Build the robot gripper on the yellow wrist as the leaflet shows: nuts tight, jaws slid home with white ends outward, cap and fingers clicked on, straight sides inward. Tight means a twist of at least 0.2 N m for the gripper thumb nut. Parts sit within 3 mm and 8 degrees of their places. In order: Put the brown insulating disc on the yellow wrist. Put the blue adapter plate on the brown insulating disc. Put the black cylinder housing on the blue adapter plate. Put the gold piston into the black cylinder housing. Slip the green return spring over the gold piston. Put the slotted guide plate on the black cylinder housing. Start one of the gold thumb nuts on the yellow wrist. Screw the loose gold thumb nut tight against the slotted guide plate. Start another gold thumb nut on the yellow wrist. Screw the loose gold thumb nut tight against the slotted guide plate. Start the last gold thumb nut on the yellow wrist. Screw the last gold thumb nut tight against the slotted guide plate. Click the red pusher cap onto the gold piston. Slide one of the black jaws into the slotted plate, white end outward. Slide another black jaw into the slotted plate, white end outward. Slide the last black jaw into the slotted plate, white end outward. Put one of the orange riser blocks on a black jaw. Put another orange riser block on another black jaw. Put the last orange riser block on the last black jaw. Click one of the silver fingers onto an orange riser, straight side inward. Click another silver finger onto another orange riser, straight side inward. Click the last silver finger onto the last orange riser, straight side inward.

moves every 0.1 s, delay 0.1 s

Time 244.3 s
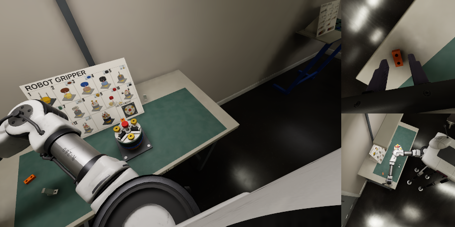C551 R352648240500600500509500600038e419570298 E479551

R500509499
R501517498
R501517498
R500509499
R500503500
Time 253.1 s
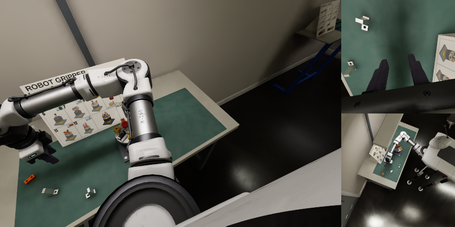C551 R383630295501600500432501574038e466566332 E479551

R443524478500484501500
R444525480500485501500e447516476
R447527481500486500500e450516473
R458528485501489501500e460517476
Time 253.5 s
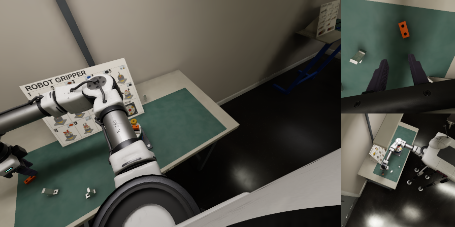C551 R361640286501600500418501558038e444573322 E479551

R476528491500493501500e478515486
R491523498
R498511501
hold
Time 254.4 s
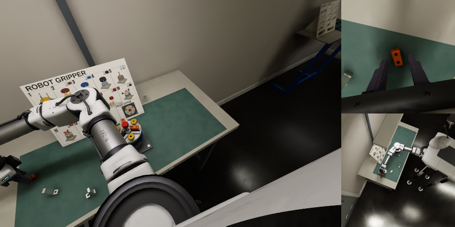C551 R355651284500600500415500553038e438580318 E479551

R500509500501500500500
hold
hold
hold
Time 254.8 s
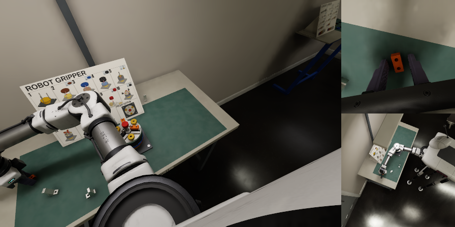C551 R355654284500600500415500553038e437581318 E479551

R500500500500500500463
hold
hold
hold
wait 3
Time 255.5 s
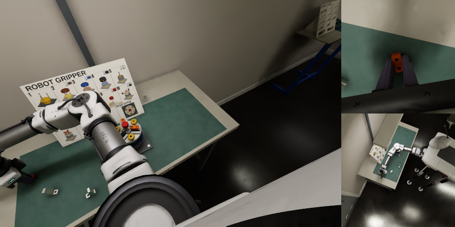C551 R355654284500600500415500553016e437581318 E479551

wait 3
R500488500
R502474500
R512459504
R525454509e524474516
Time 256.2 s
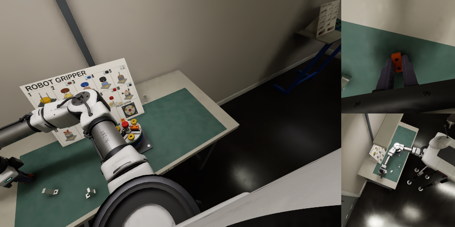C551 R355648284500600501415499553016e439577319 E479551

R541461515499499500500e539473523
R553472519e550480526
R559480521e558487526
R560482522500499499500e560488522
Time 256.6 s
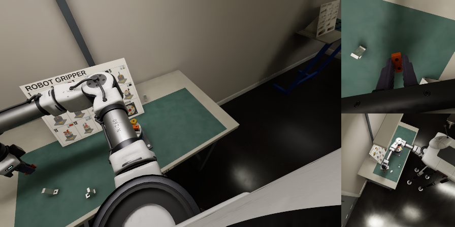C551 R373633290499600500415499552016e458568330 E479551

R561483521500498499500e560490517
R561483521e563489513
R561483522499499499500e567490509
R561483522499499499500e568491504
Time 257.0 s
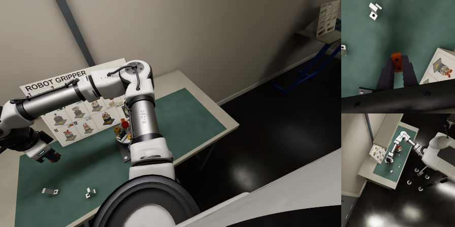C551 R397626299499600501414499550016e483564336 E479551

R561482522499498499500e569493499
R561483522e568493493
R561483521500498499500
R561483521
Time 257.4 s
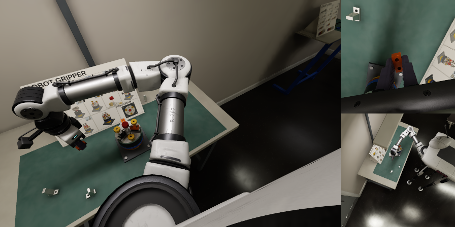C551 R421619308500600500413500549016e511561334 E479551

R560483521500499500500e567501478
R556485520500499500500e561502475
R543492515e547502478
R528501510
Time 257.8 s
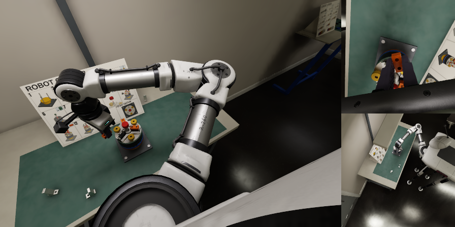C551 R443613317499600501412499547016e535562325 E479551

R514504506
hold
hold
hold
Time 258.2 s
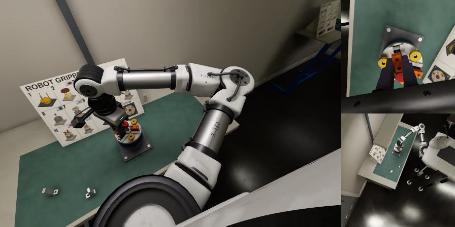C551 R449614319500600500412500547016e539563323 E479551

R501502501501499499500
R501504502
R501504501501500499500
R500503500
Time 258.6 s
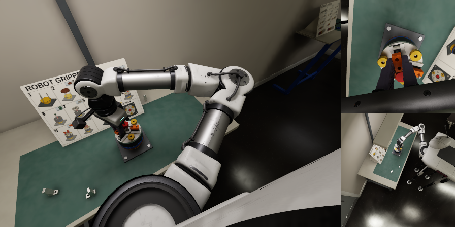C551 R449615319501600502411500546016e539563324 E479551

R500503500
R500505500
R500507500
R500509500
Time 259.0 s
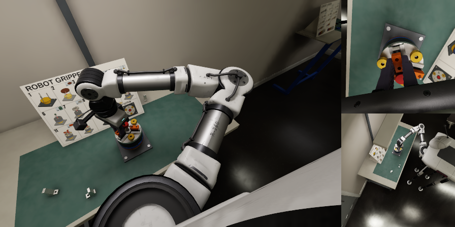C551 R449617319501600502411500546016e539564324 E479551

R500509500
R500509501
R501508501
R501506501
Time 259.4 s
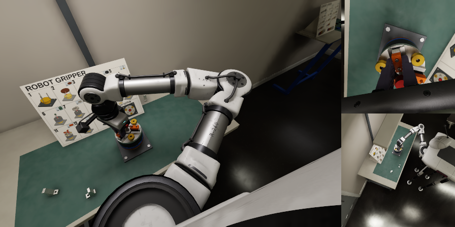C551 R449621319501600502411500546016e539566324 E479551

hold
R500501501
hold
hold
R500501501500500500510
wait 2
R500501501501500500500
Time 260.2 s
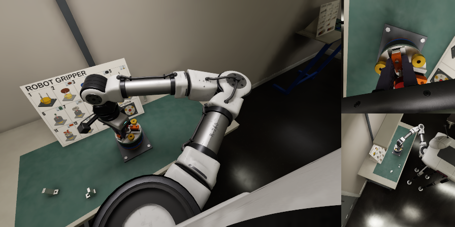C551 R449621319501600501411500546016e539567324 E479551

hold
hold
R500494499
R500483499
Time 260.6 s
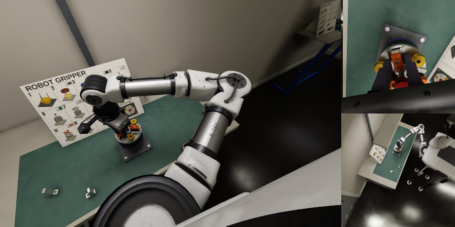C551 R449621319501600502411500546026e539567324 E479551

R495476492500502500500e494483501
R486476478500506500500e484479506
R478489463499510500512e473481511
R473509455499513500500e465489516
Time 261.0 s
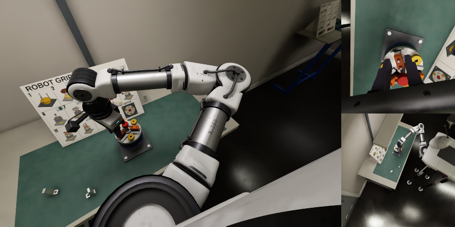C551 R445613312501600502415500553026e533560326 E479551

R471523452499514501500e457495518
R471528451499514501500e450498518
R471528451499514501500
R471528451499514501500
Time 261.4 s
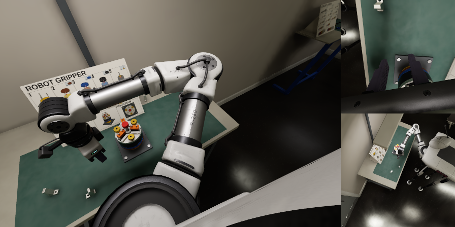C551 R433623292501600501427500568038e513558333 E479551

R471528453499514501500
R473529455499513500500e434507507
R479528464499510500500e446508503
R488526478499506501500
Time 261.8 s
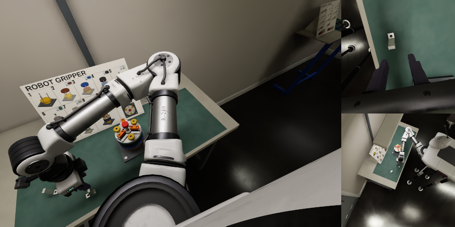C551 R423634274501600500440500580038e488560335 E479551

R495519491
R499510498500501501500
hold
hold
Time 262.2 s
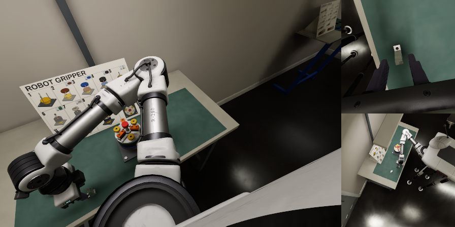C551 R422640272500600500442500582038e484563336 E479551

hold
R501507500
R502516500500499500500
R502524500
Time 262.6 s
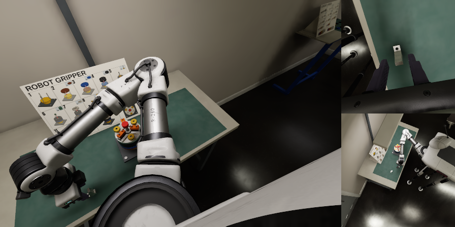C551 R422642272500600500442500581038e484565336 E479551

R501527500
R500525500e494513500
R500520500e495508500
R500512500
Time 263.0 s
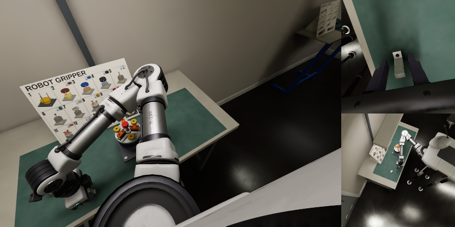C551 R423652272500600500441500581038e482570336 E479551

R500507500
R500503500
hold
hold
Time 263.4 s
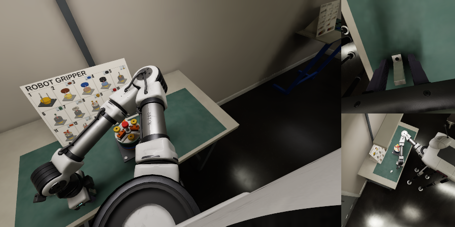C551 R423654272500600500441500581038e482571336 E479551

R500500500500499499463
R500500500
R500500500500500500500
hold
hold
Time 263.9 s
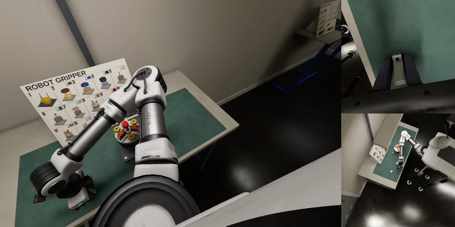C551 R423654272500600500441500581016e482571336 E479551

hold
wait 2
R500487500
R501473502
R505457509500497500500
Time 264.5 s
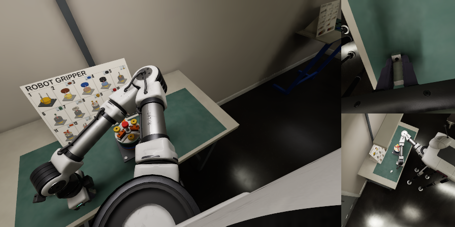C551 R423651272500600500441500581016e483569336 E479551

R511450519500495500500
R518452533500491500500
R525460543500488500500
R529465549500486499500e570487487
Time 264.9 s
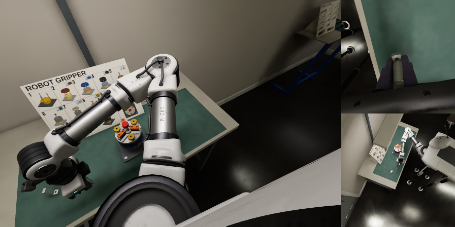C551 R428632281500600500434500575016e503559335 E479551

R530466551500486499500e566491483
R530467551500486499500e559494480
R529467550500486500500
R529469549500486500500
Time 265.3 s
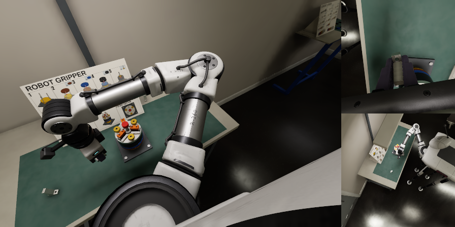C551 R439619301500600500420500561016e528557328 E479551

R527473546500487500500
R520491534500490499500
R512508520501494499500
R505512508
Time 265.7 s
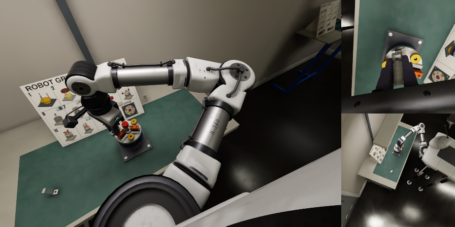C551 R448611317500600499412500547016e538561323 E479551

hold
hold
hold
hold
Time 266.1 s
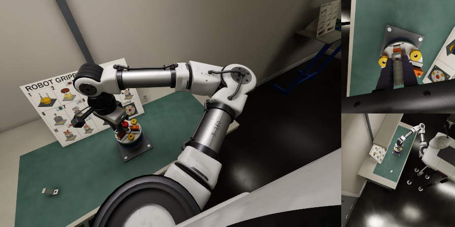C551 R449613319500600500411500546016e539561323 E479551

R500502501
R500504502
R500505502e503499499
R500504501500500501500
R500503500
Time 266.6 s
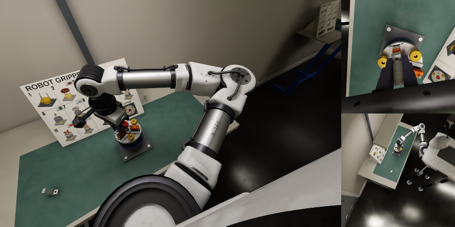C551 R449615319500600500411500546016e539561323 E479551

R500504500
R501507500
R500510501
R501511501
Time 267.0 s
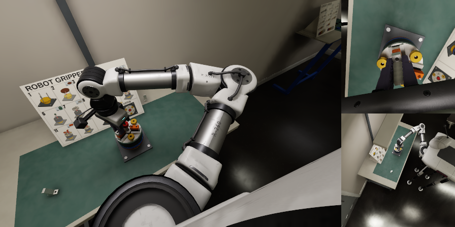C551 R449617319500600500411500546016e540563323 E479551

R500511501
hold
R500511501
hold
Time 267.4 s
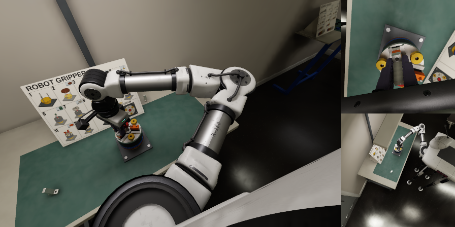C551 R449618320500600500411500546016e539563324 E479551

hold
R500506501
R500501501
R501499501
R500497501
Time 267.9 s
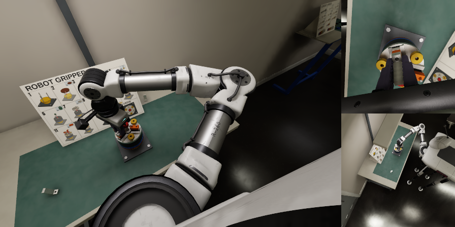C551 R449617319500600499411500546016e540563323 E479551

hold
hold
R500499501500500500510
R500500501
hold
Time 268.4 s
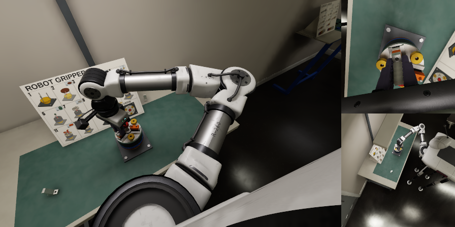C551 R449617319500600499411500546016e540563323 E479551

R500499501
R501488500
R501475500e500485497
R500458500e498476496
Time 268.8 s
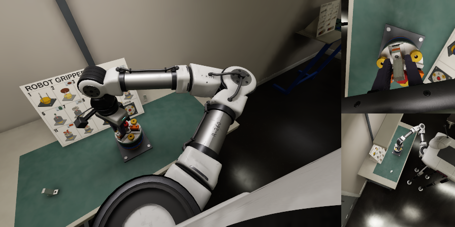C551 R449613320500600499411500546026e540561322 E479551

R496449498500502500500e493472497
R483459488500507500500e481472503
R468479478500513500512e467474510
R456504470500517500500e455478515
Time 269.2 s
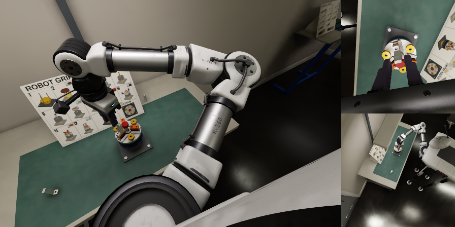C551 R443597315500600500416500554026e533550323 E479551

R453521467500519500500e449483516
R453530466499520500500e444502521
R453531466499520500500e441511522
R453532466499519500500e438507516
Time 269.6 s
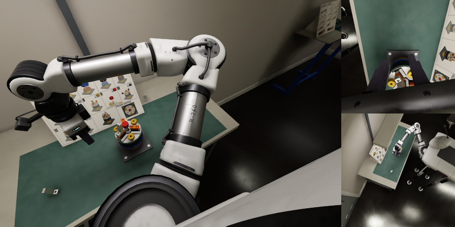C551 R425607302500600499433501575038e510548331 E479551

R453531467500519500500
R453531467500520501500
R453531467500520501500
R453531467500519501500e435506495
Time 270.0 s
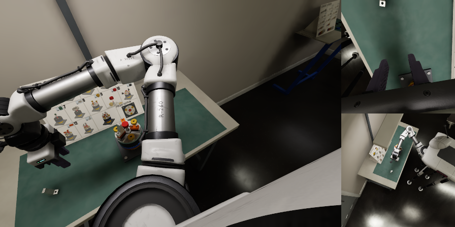C551 R406620288500600499456501590038e484550333 E479551

R454531467500519500500e435507490
R456531468500518500500e440510488
R460532472500517501500e447515487
R473530481500511501500
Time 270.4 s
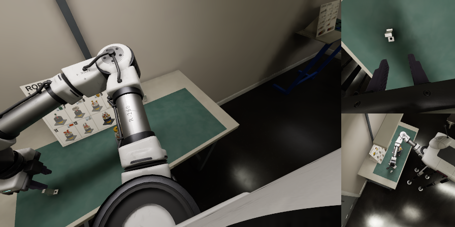C551 R389632275501600499480501598038e460554328 E479551

R487527491500506501500
R496517498
hold
hold
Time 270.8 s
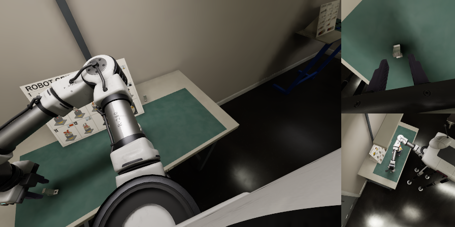C551 R385639272500600499486501599038e455558326 E479551

hold
R501507500500499500500
R501516499501498500500
R501525499e495510500
R501527499e495512500
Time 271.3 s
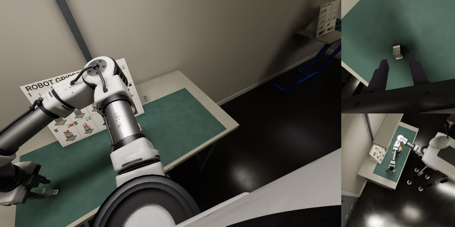C551 R386643272500600500484500599038e453561326 E479551

R501525500e497512501
R500520500e496510500
R500513500
R500507500
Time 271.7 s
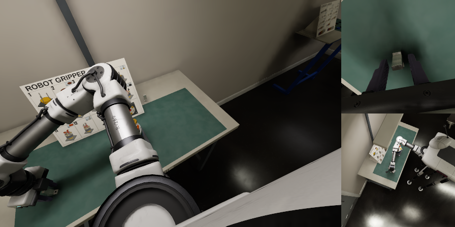C551 R386653272500600500484500599038e452565326 E479551

hold
hold
R500500500500500500462
hold
hold
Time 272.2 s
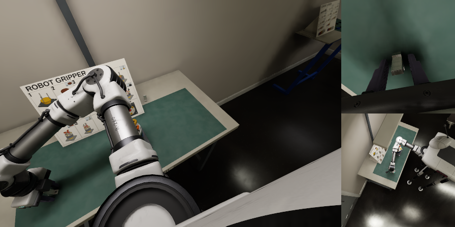C551 R386654272500600500484500599038e452565326 E479551

hold
hold
hold
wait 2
R500487500
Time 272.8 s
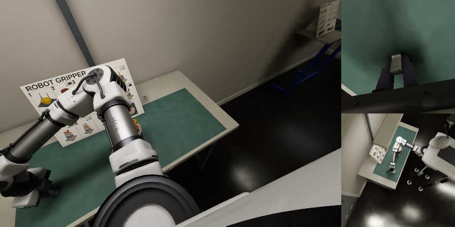C551 R386654272500600500484500599016e452565326 E479551

R501473501
R509457507500501500500e519475504
R520450514e531469506
R533453523499502500500e548470510
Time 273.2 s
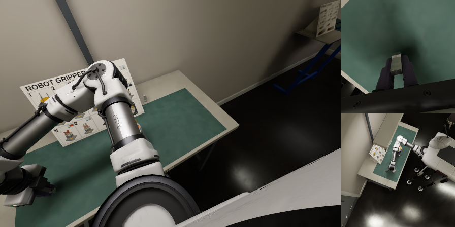C551 R388642274500600500484500599016e459556328 E479551

R542462530e559476511
R548468534500502499500
R550470534500503499500e569499510
R551470534e572505506
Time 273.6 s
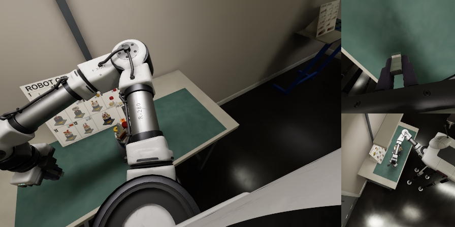C551 R405626286500600500487500599016e484549332 E479551

R551470535500503500500
R550470536
R550470535500502499500
R550470535499502499500e565497481
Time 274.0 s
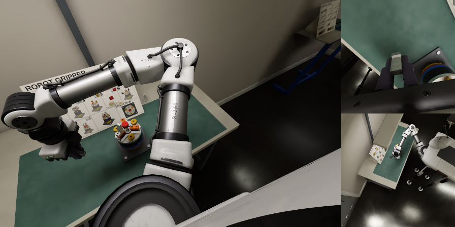C551 R424614300499600500490500599016e513550331 E479551

R550470535500503499500e562497477
R551470535500503499500e558499474
R551471535500503499500e553502472
R551475535e549500469
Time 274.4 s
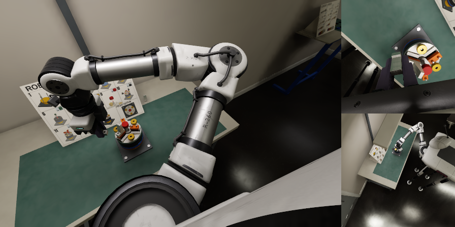C551 R444602314500600500494500600016e537550321 E479551

R549485534500502500500e544500468
R537512525e531508478
R521539515500501499500
R507546506
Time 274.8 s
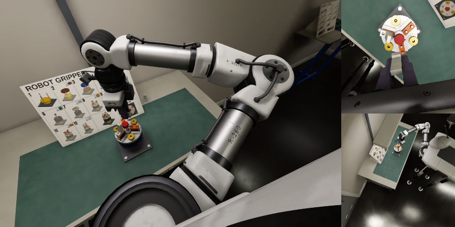C551 R461601326499600500496500600016e550553313 E479551

R501536502
R500519499
hold
hold
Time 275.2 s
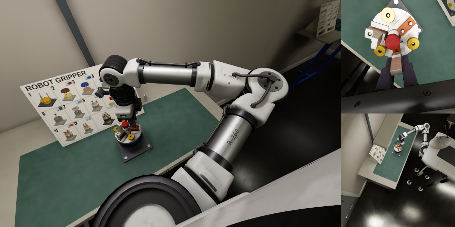C551 R462613327500600500496500600016e551558313 E479551

hold
R498502501
R496503501
R496504501
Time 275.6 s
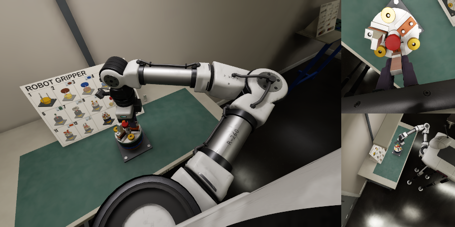C551 R461614327500600500496500600016e550558314 E479551

R498504500
R500504500
R500504500
R500507500
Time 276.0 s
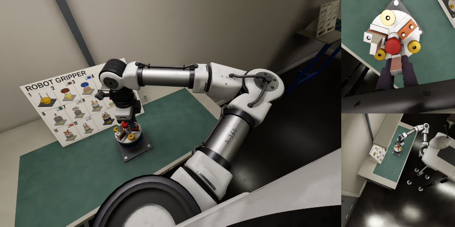C551 R461615327500600500496500600016e550559315 E479551

R500510500
R499515500500500501500e501505500
R499518500
R499510500
